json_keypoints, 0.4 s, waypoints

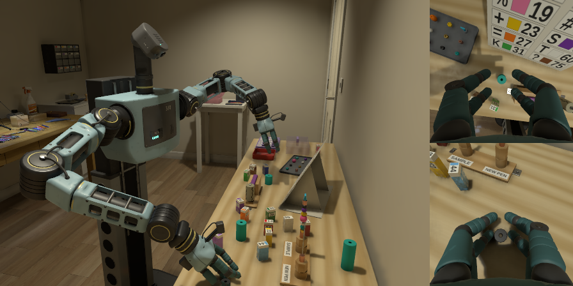R 543 -314 30, 59 38 -71, 59 -81 5, 10, tips 19 -13 131, 19 13 131, -19 20 133, -19 -22 134. L 439 340 167, 32 12 -94, 34 -94 0, 33, tips 19 25 131, 19 -25 131, -19 -25 131, -19 25 131. Base. Camera 826 -926 575, -45 85 -28, 89 46 -1
{"right": {"points": [472.9, -359.4, 115.7, 534.5, -301.5, 29.2, 552.1, -325.7, 30.8], "thumb": [18.8, -13.5, 130.9], "index": [18.6, 12.8, 131.4], "middle": [-18.6, 19.8, 132.9], "ring": [-18.6, -22.1, 133.7]}, "left": {"points": [400.3, 325.4, 279.7, 448.3, 314.9, 167.1, 430.3, 365.0, 167.3], "thumb": [18.6, 24.6, 131.3], "index": [18.6, -24.9, 131.4], "middle": [-18.6, -24.9, 131.4], "ring": [-18.6, 24.8, 130.8]}, "base": [0.0, 0.0, 0.000]}

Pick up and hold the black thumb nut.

{"right": {"points": [473.1, -359.4, 115.5, 527.4, -291.4, 28.4, 559.7, -335.9, 31.2], "thumb": [18.8, -25.5, 130.9], "index": [18.6, 25.8, 131.4], "middle": [-18.6, 26.6, 131.9], "ring": [-18.6, -25.9, 131.6]}, "left": {"points": [400.5, 325.7, 279.6, 448.5, 315.1, 166.9, 430.5, 365.2, 167.1], "thumb": [18.6, 24.8, 131.3], "index": [18.6, -24.7, 131.6], "middle": [-18.6, -24.7, 131.6], "ring": [-18.6, 24.9, 131.6]}, "base": [-0.1, 0.0, 0.000]}
